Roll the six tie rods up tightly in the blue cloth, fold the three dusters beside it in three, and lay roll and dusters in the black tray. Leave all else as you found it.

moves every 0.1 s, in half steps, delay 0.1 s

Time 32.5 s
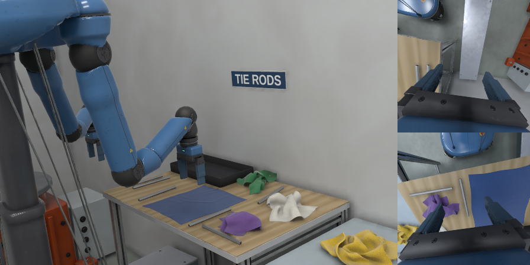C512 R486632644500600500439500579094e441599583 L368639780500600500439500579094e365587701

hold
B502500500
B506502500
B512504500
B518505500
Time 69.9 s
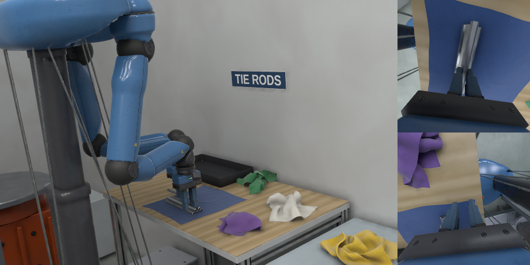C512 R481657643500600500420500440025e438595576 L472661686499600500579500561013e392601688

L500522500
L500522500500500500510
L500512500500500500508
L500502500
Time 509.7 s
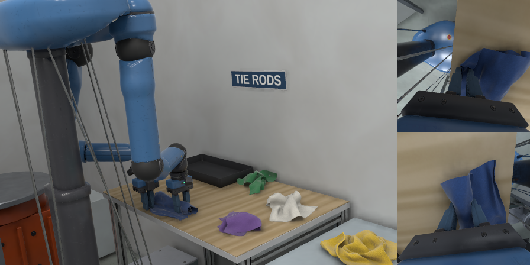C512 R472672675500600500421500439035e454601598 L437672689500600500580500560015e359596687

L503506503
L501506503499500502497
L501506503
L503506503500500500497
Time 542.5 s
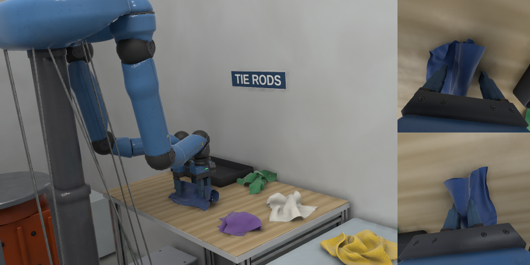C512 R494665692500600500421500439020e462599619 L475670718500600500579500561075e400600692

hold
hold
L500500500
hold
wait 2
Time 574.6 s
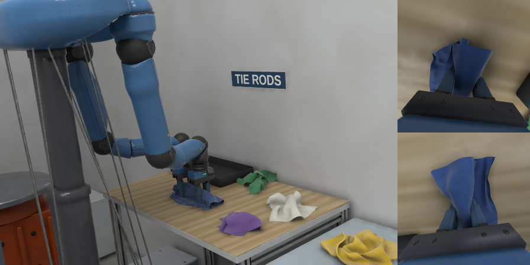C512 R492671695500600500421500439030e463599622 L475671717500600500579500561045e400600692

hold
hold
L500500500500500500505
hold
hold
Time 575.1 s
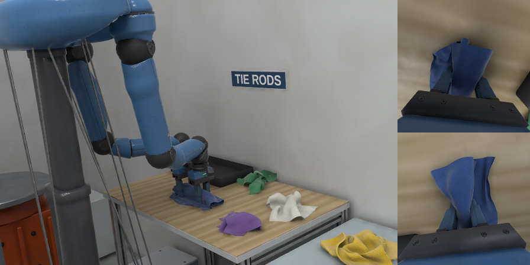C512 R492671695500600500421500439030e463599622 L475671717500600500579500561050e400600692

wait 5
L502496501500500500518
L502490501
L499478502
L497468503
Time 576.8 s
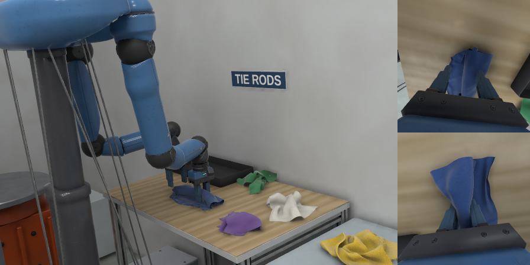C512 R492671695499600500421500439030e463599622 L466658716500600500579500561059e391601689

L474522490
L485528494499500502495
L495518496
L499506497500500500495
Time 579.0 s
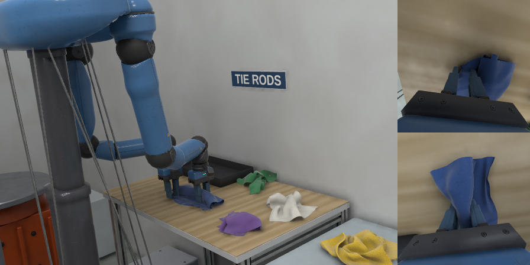C512 R492671695500600500421500439030e463599622 L460670711500600500579500561026e385601687

L500510500
L500510500
hold
L500504500500500500497
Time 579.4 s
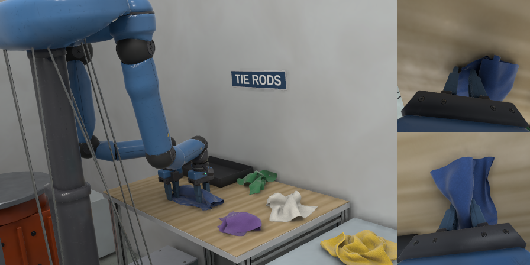C512 R492671695500600500421500439030e463599622 L460672711500600500579500561026e385601687

L502504501
L504504502499500502495
hold
L503504503
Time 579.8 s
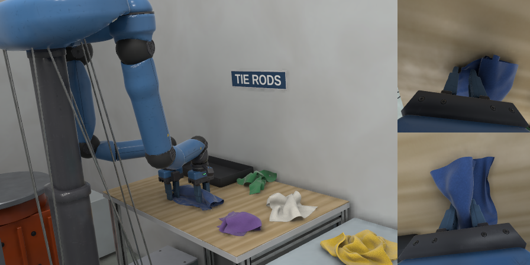C512 R492671695500600500421500439030e463599622 L461672712500600501579500561022e385601687

L503504503498500499495
hold
L502504501500500500496
L503506503
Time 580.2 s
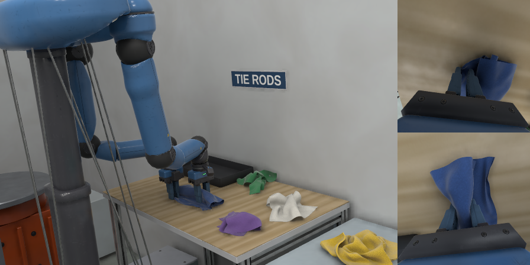C512 R492671695500600500421500439030e463599622 L461672712500600500579500561016e386601687

L503504503499500502497
hold
L504506502498500499497
L503506503
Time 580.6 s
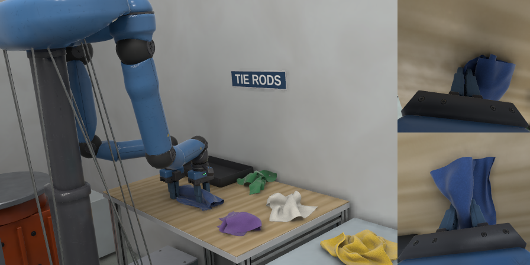C512 R492671695500600500421500439030e463599622 L462672712500600500579500561004e387601687

L501506503500500500497
L501506503
hold
L502506501499500502505
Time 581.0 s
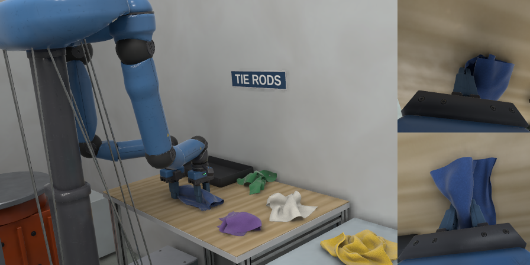C512 R492671695500600500421500439030e463599622 L462672713500600500579499561002e387601688

hold
hold
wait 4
L499496502
L501486503
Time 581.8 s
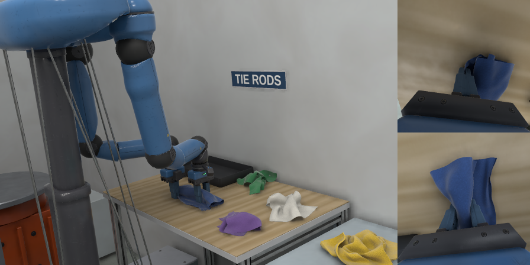C512 R492671695500600500421500439030e463599622 L462672713500600500579500561002e388601688

L504478502
L502476501
L504476502
L504476502
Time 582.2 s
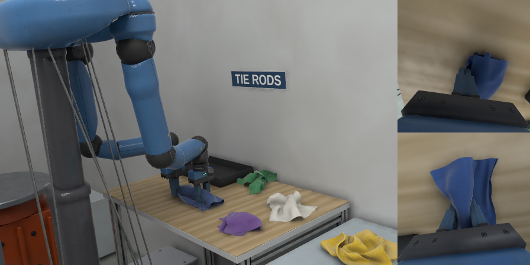C512 R492671695499600500421500439030e463599622 L463668713500600500579500561002e388601688

L506476505
L508476506
L510476507
L512476508
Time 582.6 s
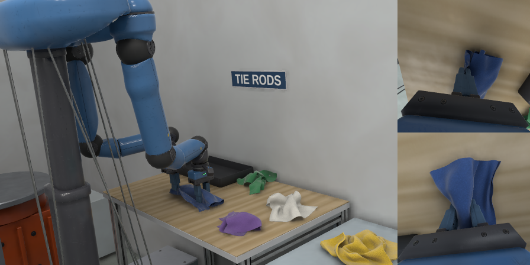C512 R492671695500600500421500439030e463599622 L464662714500600500579500561002e389601688

L512476508
L512478508
L512478508
L512478508
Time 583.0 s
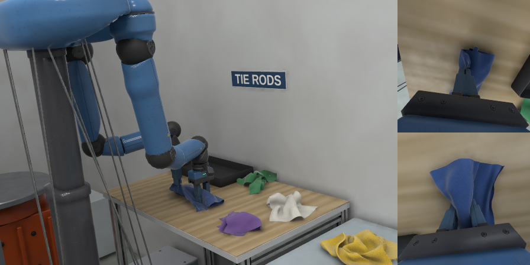C512 R492671695499600500421500439030e463599622 L467657716500600500579500561002e392601689

L506488505
hold
hold
hold
L501490498
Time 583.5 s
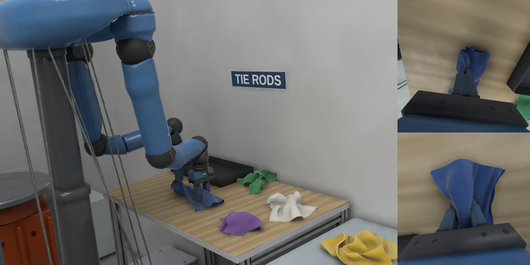C512 R492671695499600500421500439030e463599622 L468655717500600500579500561002e393601690

L501482494
L501482492
L501482494
L501480494
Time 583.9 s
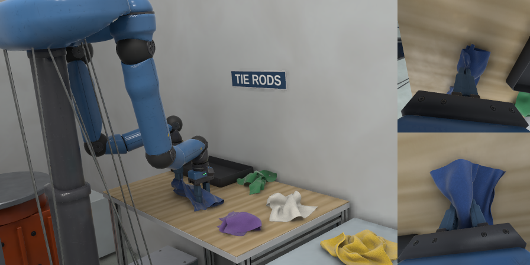C512 R492671695499600500421500439030e463599622 L468652716500600500579500561002e393601690

L498482490
L496486489
L493488490
L489492491
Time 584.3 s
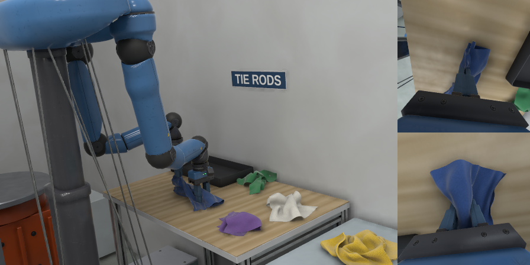C512 R492671695499600500421499439030e463599622 L468648714500600500579500561002e393601689

L487496490
L488498488
L490496489
L487498490
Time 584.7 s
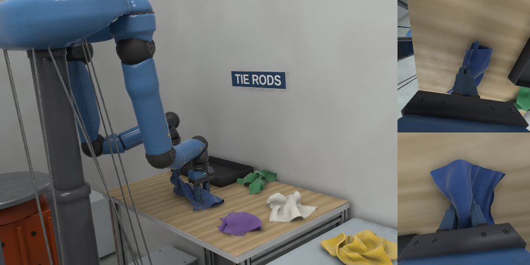C512 R492671695499600500421499439030e463599622 L466647711500600500579500561002e390601689

L487500490
L487498490
L489498491
L492498494
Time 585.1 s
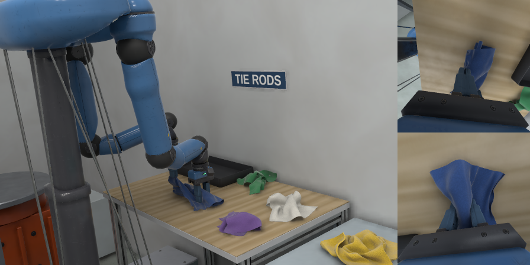C512 R492671695499600500421499439030e463599622 L463647709500600500579500561002e387601688

hold
hold
hold
hold
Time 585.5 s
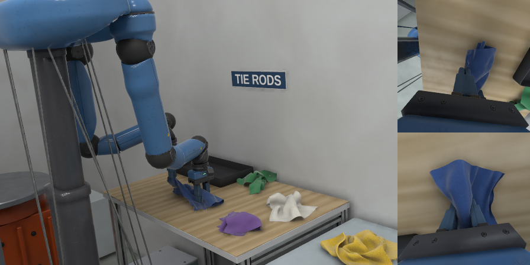C512 R492671695499600500421499439030e463599622 L462647708500600500579500561002e386601687

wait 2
L495502496
L491506491
L487508490
L487506490
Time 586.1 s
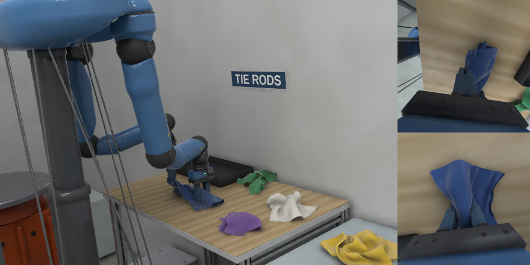C512 R492671695499600500421499439030e463599622 L462648707500600500579500561002e385601687

L487508490
L488508488
L490508489
L489510491
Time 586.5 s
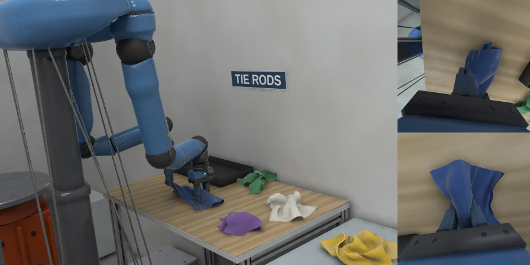C512 R492671695499600500421499439030e463599622 L459650705500600500579500561002e382601686

L489512491
L489512491
L489510491
L489512491
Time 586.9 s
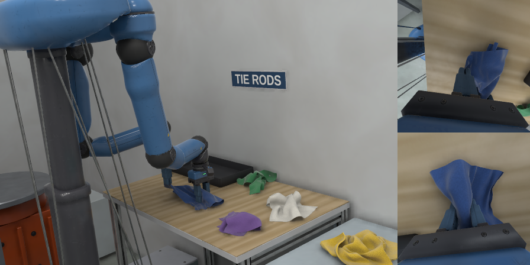C512 R492671695499600500421499439030e463599622 L457652702500600500579500561002e379601686

L491512491
L491512491
L491514491
L491514491
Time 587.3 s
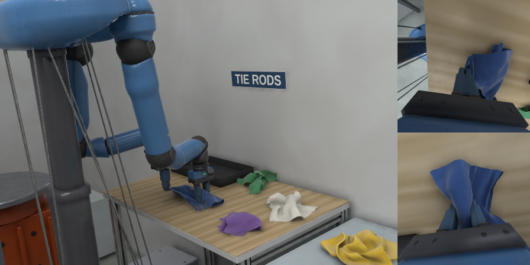C512 R492671695499600500421499439030e463599622 L455655701500600500579500561002e377600686

hold
hold
hold
L495506498
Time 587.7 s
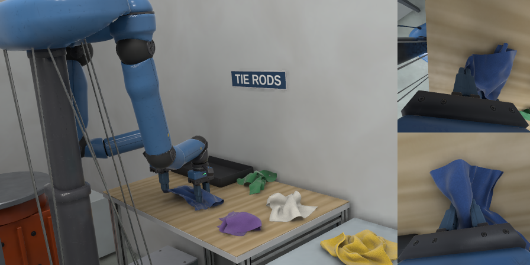C512 R492671695499600500421499439031e463599622 L454657700500600500579500561002e376600686

L492510494
L492512494
L494510495
L494510495
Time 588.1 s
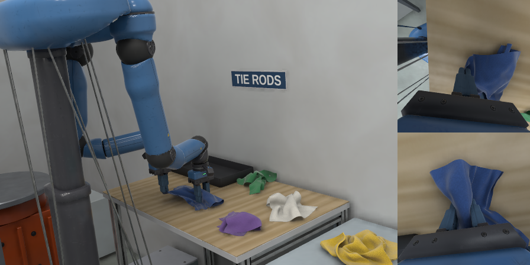C512 R492671695499600500421499439031e463599622 L453659699500600500579500561002e374600686

L492512494
L492512494
L492512494
L492512494
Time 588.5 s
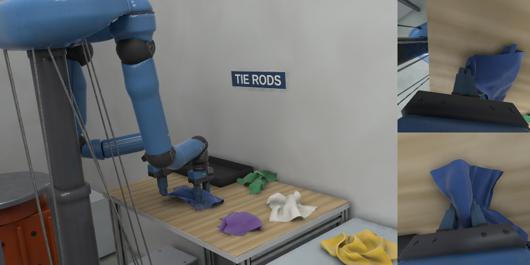C512 R492671695499600500421499439031e463599622 L452661697500600500579500561002e373600686

L492512494
hold
hold
hold
L496508500
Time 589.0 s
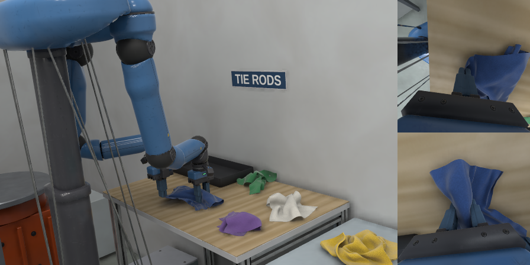C512 R492671695499600500421499439031e463599622 L452663697500600500579500561002e372600686

L496516500
L496518500
L498518499
L498520499
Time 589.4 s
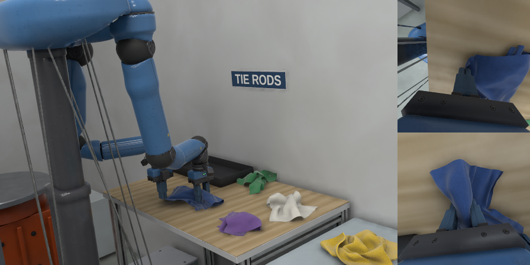C512 R492671695499600500421499439031e463599622 L451666697500600500579500561002e372600686

L496520498
L497518501
L497518501
hold
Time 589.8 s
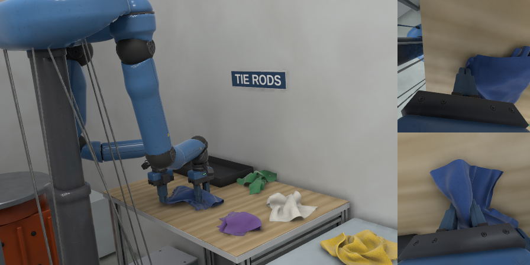C512 R492671695499600500421499439031e463599622 L452669697500600500579500561002e373600686

L496504498500500500520
hold
hold
hold
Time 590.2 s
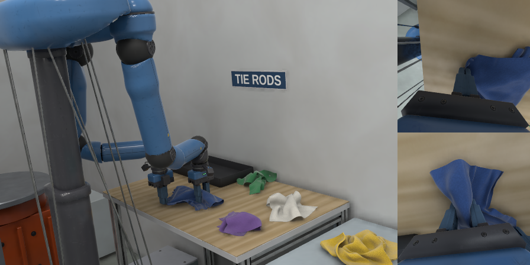C512 R492671695499600500421500439030e463599622 L451671697501600500579499561008e373600686

hold
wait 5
L500498500500500500504
L499486502
L499474502500500500508
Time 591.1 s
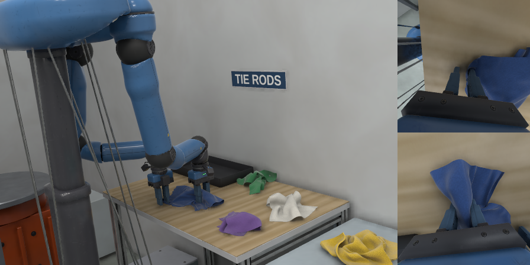C512 R492671695499600500421500439030e463599622 L451671697500600500579500561022e373600686

L502468505
L505466509500502500510
L513466519
L524466530500500500510
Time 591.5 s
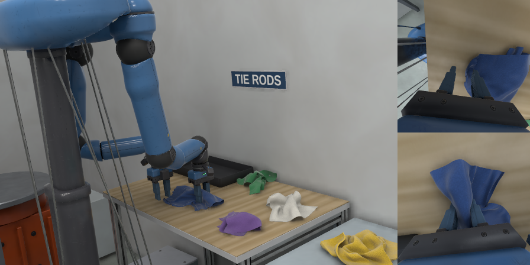C512 R492671695499600500421500439030e463599622 L451664698500600500580500561040e372600686

L532470536
L540476538499500502507
L545484537
L547492536500500500507
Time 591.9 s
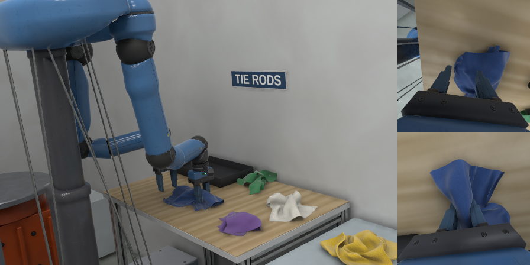C512 R492671695499600500421500439030e463599622 L458658705500600500580500561057e381601686

L549498537
L550502535502500501506
L543506530
L535510524
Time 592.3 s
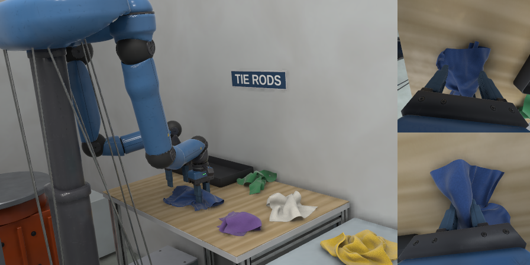C512 R492671695499600500421500439030e463599622 L469657713499600500580501560070e393601689

L521516516501498498500
L508518506
L502512501
hold
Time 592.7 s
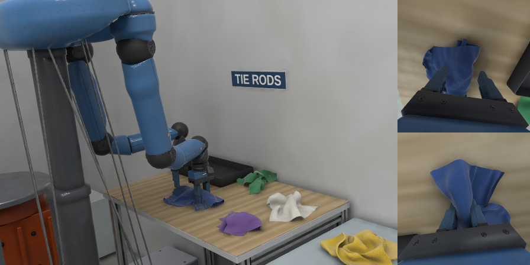C512 R492671695499600500421500439030e463599622 L474660717500600500579500561070e398601691

L500500500
hold
hold
hold
L500508500
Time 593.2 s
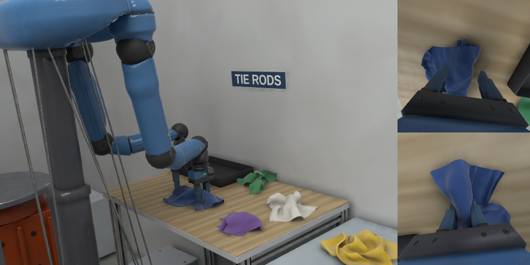C512 R492671695499600500421500439030e463599622 L474661717500600500579500561070e398601691

L500516500
L500518500
L500518500
L500518500
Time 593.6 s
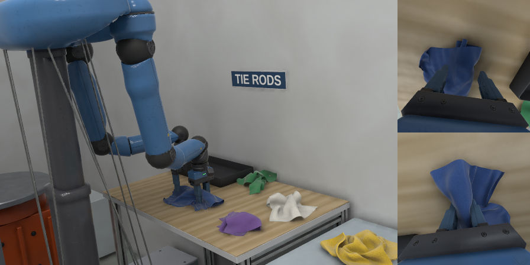C512 R492671695499600500421500439030e463599622 L474664717500600500579500561070e398601691

L500518500500500500503
L500518500
L498518499
L500518500
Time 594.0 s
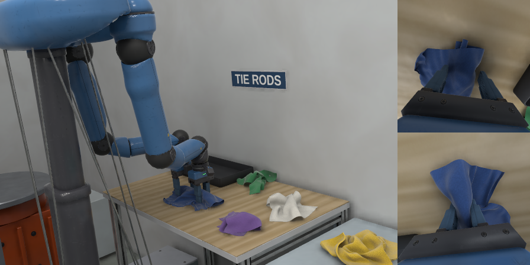C512 R492671695499600500421500439030e463599622 L474668717500600500579500561072e399601691

L500518500
L500510500
hold
hold
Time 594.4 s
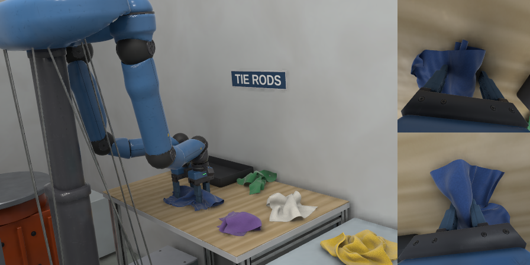C512 R492671695499600500421500439030e463599622 L474671717500600500579500561073e399600691

hold
hold
L500500500500500500494
hold
L502500501
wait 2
L500500500500500500495
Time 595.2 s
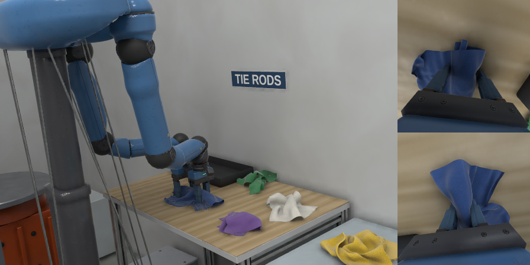C512 R492671695499600500421500439030e463599622 L474671717500600500579500561067e399600692

hold
L500498500500500500494
hold
L502500501
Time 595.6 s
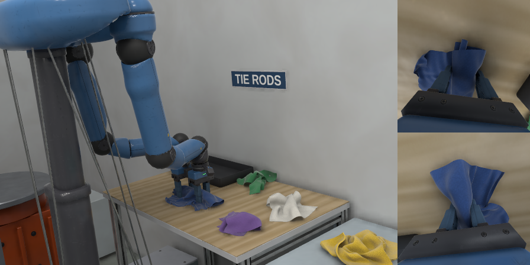C512 R492671695499600500421500439030e463599622 L474671717500600500579500561056e399600692

L502500501500500500495
hold
hold
hold
hold
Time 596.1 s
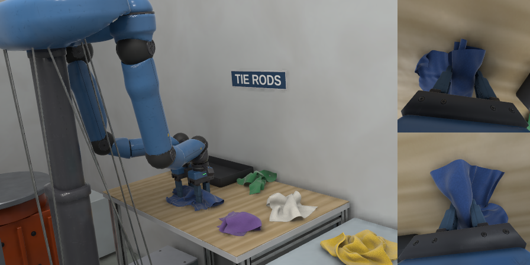C512 R492671695499600500421500439030e463599622 L474671717500600500579500561051e399600692

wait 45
L500500500500500500495
hold
hold
L502500501500500500497
hold
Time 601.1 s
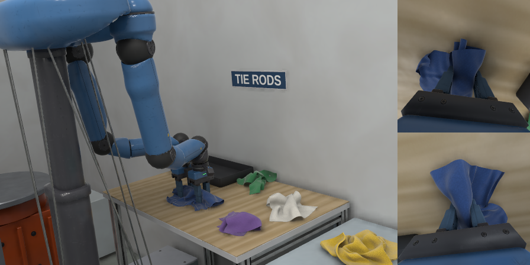C512 R492671695499600500421500439030e463599622 L474671717500600500579500561046e399600692

L500500500
L500500500500500500497
hold
hold
